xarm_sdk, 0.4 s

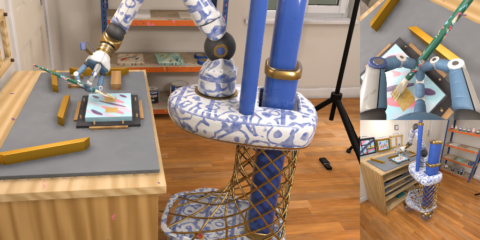R 488 203 886, 19 75 -63, 58 -61 -55, 6, tips 0 -16 131, 7 5 130, -7 5 131. Base. Camera -79 1377 1391, 17 -88 -43, -98 -21 3
arm.set_servo_cartesian([488.0, 202.7, 885.6, -139.0, -33.3, 18.0])
arm.set_gripper_position(36)
arm.move_thumb(0.0, -15.8, 131.0)
arm.move_index(6.6, 5.4, 130.3)
arm.move_middle(-7.3, 4.6, 131.2)
base.move(0.0, 0.0, 0.0)

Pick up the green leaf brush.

arm.set_servo_cartesian([491.8, 189.0, 883.3, -139.0, -33.2, 18.0])
arm.set_gripper_position(0)
arm.move_thumb(0.0, -3.8, 122.6)
arm.move_index(4.6, -5.5, 125.2)
arm.move_middle(-6.1, -3.1, 128.3)
base.move(-0.2, 0.0, 0.0)
